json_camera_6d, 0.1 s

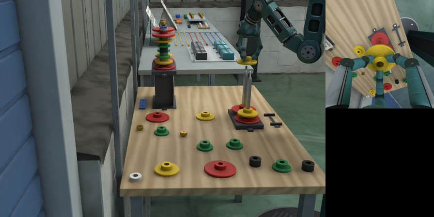R 366 -224 1657, 1 94 34, 52 29 -80, 34, tips 0 -25 152, 22 13 152, -23 13 152. Base. Camera 650, -1 -94 -35
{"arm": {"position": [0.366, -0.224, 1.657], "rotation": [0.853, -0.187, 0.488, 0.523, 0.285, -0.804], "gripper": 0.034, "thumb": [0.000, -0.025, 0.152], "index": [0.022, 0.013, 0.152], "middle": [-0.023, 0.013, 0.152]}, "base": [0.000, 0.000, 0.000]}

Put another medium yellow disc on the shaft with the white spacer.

{"arm": {"position": [0.366, -0.222, 1.658], "rotation": [0.848, -0.190, 0.495, 0.530, 0.283, -0.800], "gripper": 0.019, "thumb": [0.000, -0.014, 0.148], "index": [0.007, 0.004, 0.145], "middle": [-0.008, 0.005, 0.145]}, "base": [0.000, 0.000, 0.000]}
